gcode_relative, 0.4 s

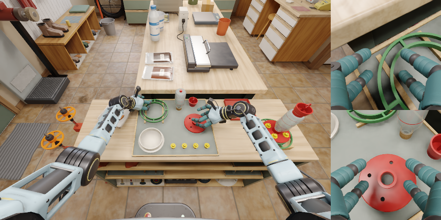R 542 -171 81, 34 62 -70, 87 -50 -2, 54, tips 19 -35 131, 19 35 131, -19 35 131, -19 -35 131. L 676 117 41, 62 -40 -68, -54 -84 1, 40, tips 19 28 131, 19 -28 131, -19 -28 131, -19 28 131. Base. Head 0 53. Camera 129 -1 685, 60 0 -80, 0 -100 0

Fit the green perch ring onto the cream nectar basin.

T1 G91 G1 X6.4 Y11.1 Z-15.5 A-0.5 B-1.0 C0.5 S54.1
T2 G91 G1 X0.0 Y0.0 Z0.0 A0.0 B0.0 C0.0 S39.9
